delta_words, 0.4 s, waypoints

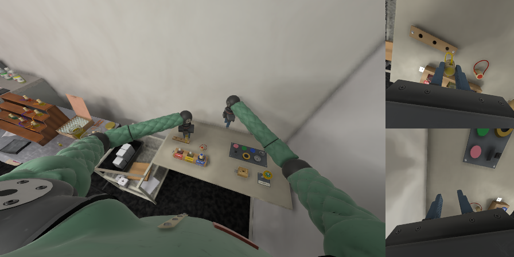R 264 735 681, 0 100 0, 9 0 -100, 36. L -47 798 605, 0 100 0, 99 0 -11, 25. Base. Camera 906, 0 76 65, 100 0 0

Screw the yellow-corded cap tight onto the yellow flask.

R right 0 L right 16 up 7 near 35 ccw 36 close 25
